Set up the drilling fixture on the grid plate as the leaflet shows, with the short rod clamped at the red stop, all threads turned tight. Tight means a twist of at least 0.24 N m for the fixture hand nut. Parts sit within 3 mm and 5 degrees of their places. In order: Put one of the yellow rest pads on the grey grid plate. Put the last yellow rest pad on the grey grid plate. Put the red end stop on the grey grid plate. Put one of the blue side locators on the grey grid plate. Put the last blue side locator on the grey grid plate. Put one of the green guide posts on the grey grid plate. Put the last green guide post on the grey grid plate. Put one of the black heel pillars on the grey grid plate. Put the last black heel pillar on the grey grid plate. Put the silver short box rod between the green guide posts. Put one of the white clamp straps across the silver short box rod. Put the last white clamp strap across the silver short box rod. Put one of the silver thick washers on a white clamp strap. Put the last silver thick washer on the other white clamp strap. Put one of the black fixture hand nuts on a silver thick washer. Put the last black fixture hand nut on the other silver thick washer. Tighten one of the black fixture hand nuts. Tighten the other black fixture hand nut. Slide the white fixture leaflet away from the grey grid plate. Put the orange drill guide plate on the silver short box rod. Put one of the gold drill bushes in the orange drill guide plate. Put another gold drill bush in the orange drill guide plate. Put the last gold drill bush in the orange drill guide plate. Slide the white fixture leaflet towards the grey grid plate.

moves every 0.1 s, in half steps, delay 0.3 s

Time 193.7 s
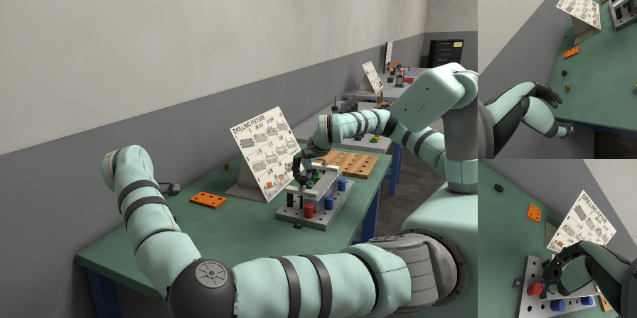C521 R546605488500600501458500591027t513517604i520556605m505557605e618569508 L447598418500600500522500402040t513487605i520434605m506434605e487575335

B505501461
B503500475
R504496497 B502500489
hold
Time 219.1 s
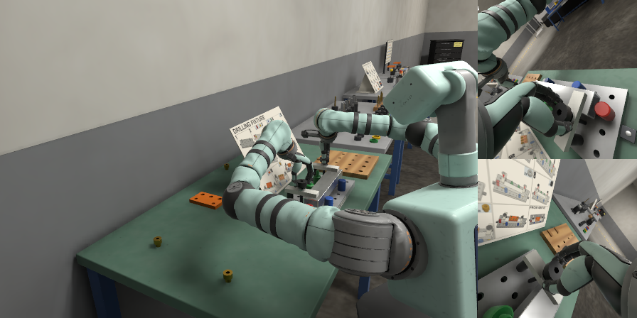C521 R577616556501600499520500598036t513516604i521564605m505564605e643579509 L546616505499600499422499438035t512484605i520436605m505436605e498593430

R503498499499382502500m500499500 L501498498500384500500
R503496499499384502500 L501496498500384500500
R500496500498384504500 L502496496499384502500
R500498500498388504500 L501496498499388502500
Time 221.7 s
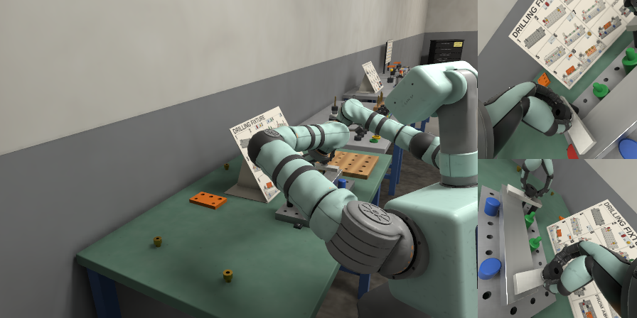C521 R577616557500600500401500489029t512519604i520560605m506560604e647590510 L547616505500600500583500445027t513480604i520440605m505439604e514565439

R500496496499614502500t503521494m500490497 L497498496503616499500t500479493
R499496497500614500500 L496498498501616498500
R499496497501616498500 L496496498501614498500
R499496497501616498500 L498496499501614498500
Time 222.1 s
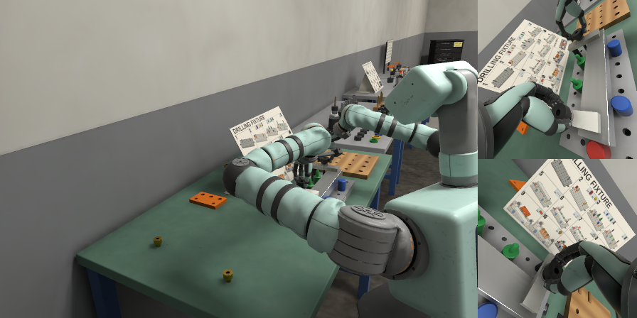C521 R577616557501600500417501556028t512520604i520560605m505560605e659588510 L547616505500600499529499404026t514479604i520441605m505440605e498581430

R499496497501616498500 L498498499501616498500
R501496498501616498500 L500498500499616497500
R501496498502614496500 L502498501499616497500
R502496496500606496500e370478455 L502496501501608498500
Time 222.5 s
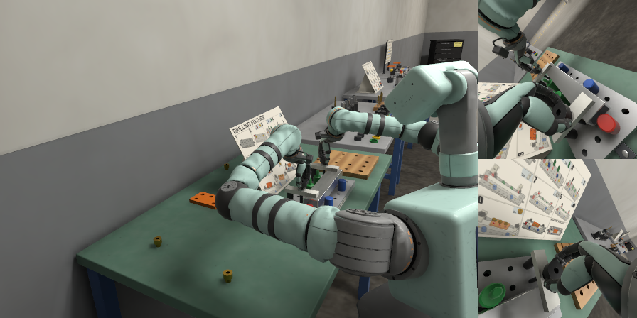C521 R577616556499600499501501600028t512520604i520560605m505560605e648580510 L546616505499600499436499423026t515480604i520441605m504440605e495592428

R502494496501566498500 L504496500500566500500t498479493m501511496
R502494496503524499500 L504496500500522500500
hold
hold
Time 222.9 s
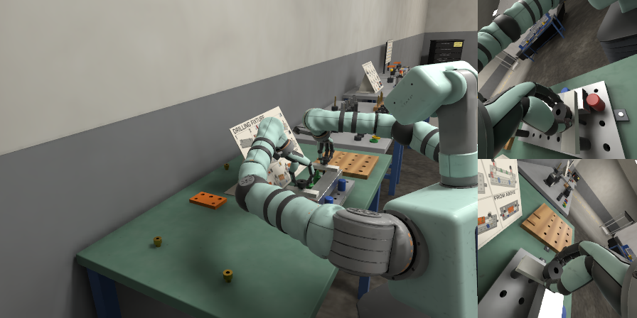C521 R576616557500600499576501565028t513520604i520560605m505560605e624574503 L546616505501600500400501499026t515479604i520441605m504440605e508591439

hold
hold
R505494498 Lt497479493
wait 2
R505496498500496500500t503516496i499492498m500492498 L505496498499498502500t497484495i499508498m500508497
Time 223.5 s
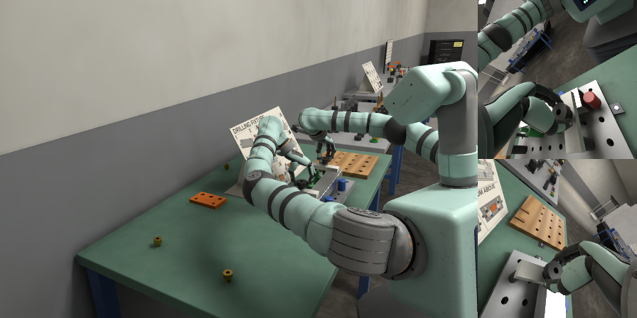C521 R576616557500600500582500557028t512520604i520560605m505560605e620574502 L546616505501600500400501509026t515479604i520441605m506440605e511590441

R505496498500490500500t501505499i500497499m500497499 L505496498499492502500t499495499i500503499m500503499
R505494498500484500500t500499500i500501500m500501500 L504496500500484500500t501500500i500499500m500499500
R504496497500472500500t499499500i500502500m500502500 L503496499500470500500t501501500i500498500
R504496497500440500500t499499500i500502500m500503500 L503496499500438500500t501501500i499498500m500498500
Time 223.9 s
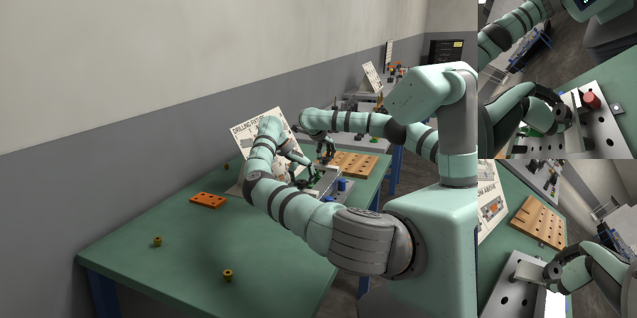C521 R576616557500600500581500558028t512520604i520560605m505560605e621574502 L546616505500600500400500508026t514480604i520441605m506440605e511590441

R504498497498410499500t499499500i500503500m500503500 L504498497500410500500t500501500i500497500m500498500
R505496496499398502500t500495500i500505500m500505500 L502496496500398500500t500506500i499495500m500494500e446512452
R503496495499394502500t500494499i500504500m500503500 L502496496501394498500t499506500m500495500
R504496497499394502500t500496500m500502500 L504496497501394498500m500498500
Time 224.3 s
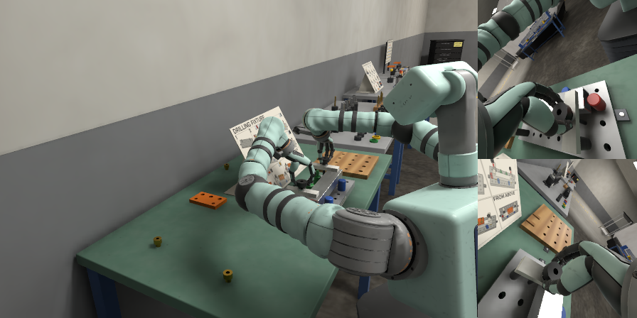C521 R577616557500600500563500578033t513517605i520562605m505562605e630574506 L546616505499600500402499480031t514482604i521438605m506438605e505592436

R503498499499394502500 L502496496501396498500t499502500i500499500
R501498498499394502500 L502498496501396498500
R501498498499394502500t500501500 L503498499501396498500
R501498498499394502500 L501496498500396500500
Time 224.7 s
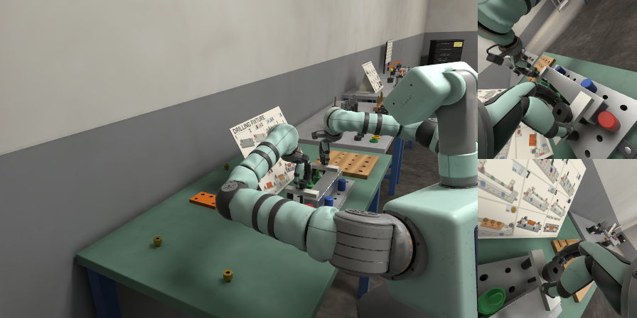C521 R577616556501600499489501599042t512512604i520566605m505566605e651580510 L546616505499600499446499416042t513488604i520434605m506433605e495590427

R502498501499394502500 L501496498500394500500t500499500
R500496500499394502500 L501496498500394500500
R499496497499396502500 L501496498499396502500
R499498497501410503500 L500496496499410502500
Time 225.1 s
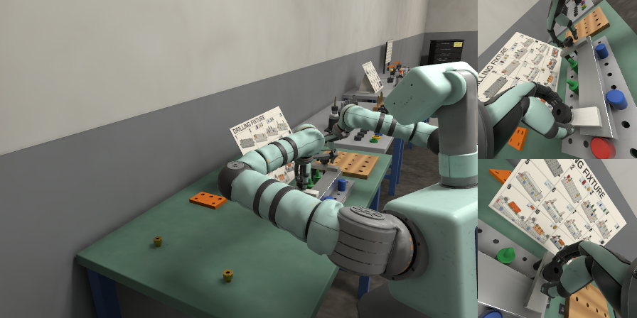C521 R577616556502600500420501560042t512512604i520566605m505566605e659587510 L546616505500600500522500402042t513488604i520434605m506434605e498578430

R499496497502426501500 L500494496499424502500
R498496495501434498500 L500494496499434502500
R497496492501458498500 L500494496500458500500e541492517
R498496490501486498500 L500496496
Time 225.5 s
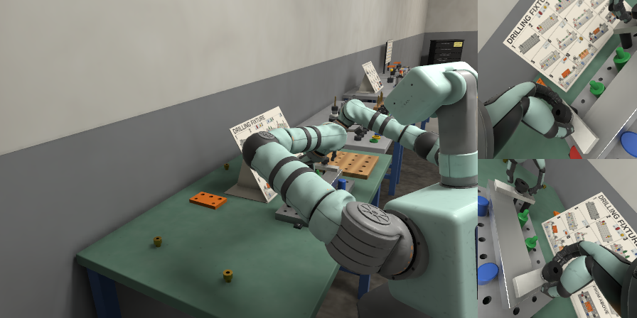C521 R577616557500600500401500489042t512512604i520566605m505566605e648590510 L546617505500600501583500444041t513488604i520434605m506434605e513563438

hold
hold
hold
hold
